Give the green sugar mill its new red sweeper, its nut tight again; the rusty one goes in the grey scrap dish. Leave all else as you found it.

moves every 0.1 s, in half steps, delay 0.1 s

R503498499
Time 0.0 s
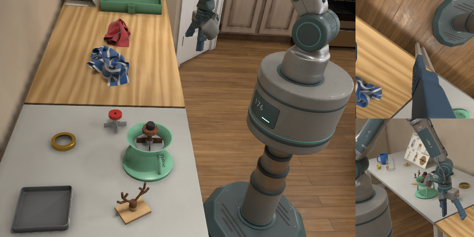C538 R538686614501600500545499411090e577541582

B502502501
B508507504
B516514508
B524522512
B531529515
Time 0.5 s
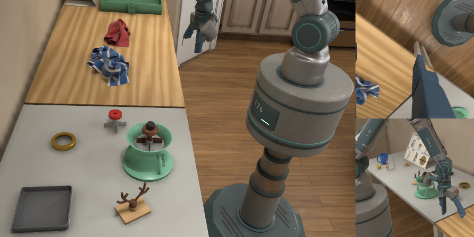C538 R535687607501600499546499411090e575541577

B538535519
B544540522
B549544524
B551547525
B553549526
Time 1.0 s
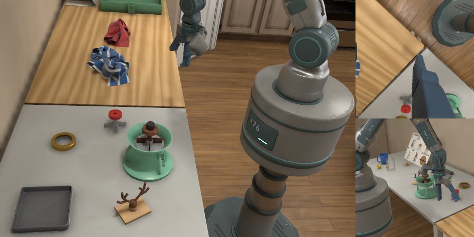C538 R521686573501600500552499415090e564541549

B554550527
B553549527
B551547526
B547544523
B543540521
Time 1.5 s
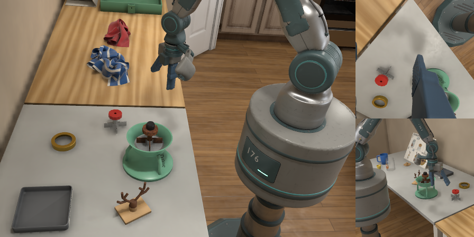C538 R507687529501600500560499420090e552541508

B537534518
B530527515
B523520511
B515513508
B507506504
